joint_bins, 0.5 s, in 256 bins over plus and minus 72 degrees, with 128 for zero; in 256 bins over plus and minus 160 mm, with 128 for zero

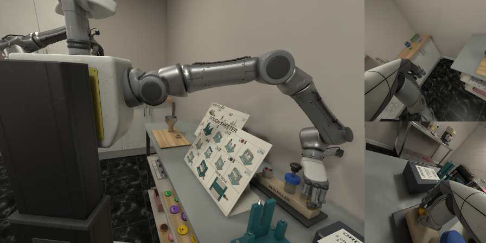R joints 9 107 -99 62 -37 66 -46, 19 -819 69, 0 0 -100, -93 38 0, 16, tips 16 33 134, 27 66 136, 7 65 135, -11 44 66. L joints 89 74 -46 120 85 -97 65, 592 248 522, 0 0 -100, -100 0 0, 104, tips 9 10 133, 25 -112 135, 7 -113 135, -11 -113 131. Torso joints 766. Base. Camera -494 -376 491, 96 6 -29, 7 -100 4

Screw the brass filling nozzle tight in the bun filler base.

124 123 126 117 146 142 137 3 128 130 126 127 126 127 128 127 127 128 129 124 128 128 128 128 128 128 128 255 128 128 128 128 128 128 128 128 128 128 128 128 128 128 128 128
